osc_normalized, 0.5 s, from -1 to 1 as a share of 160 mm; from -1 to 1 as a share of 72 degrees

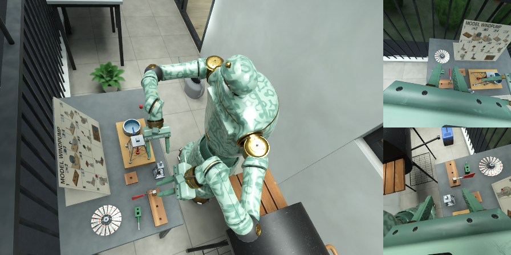R 493 107 240, 1 63 -77, 100 -2 0, 70. L 545 301 373, 70 -14 -70, -20 -98 0, 27. Base. Camera 666 501 1144, -33 -44 -83, -93 32 20

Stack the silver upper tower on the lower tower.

[-0.002, 0.002, 0.001, 0.000, 0.000, 0.000, -0.28, 0.000, 0.000, 0.000, 0.000, 0.000, 0.000, 0.52, -0.108, 0.262, -0.001]
